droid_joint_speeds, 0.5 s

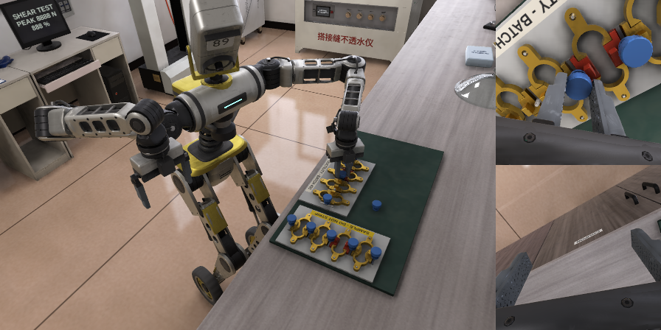R joints 13 115 13 117 -56 100 -150, 292 -362 297, 0 0 -100, 0 100 0, 110. L joints 87 53 -96 112 -94 84 -152, 407 209 60, 0 0 -100, 53 85 0, 26. Torso joints 360. Base. Camera 934 -608 881, -61 48 -63, 66 74 -8

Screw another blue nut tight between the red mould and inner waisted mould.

[0.00, 0.00, 0.00, 0.00, 0.00, 0.00, 0.00, 0.00, -0.01, -0.01, 0.01, -0.01, 0.00, 0.00, -0.48, 1.00, 0.000, 0.000, 0.000, 0.000]
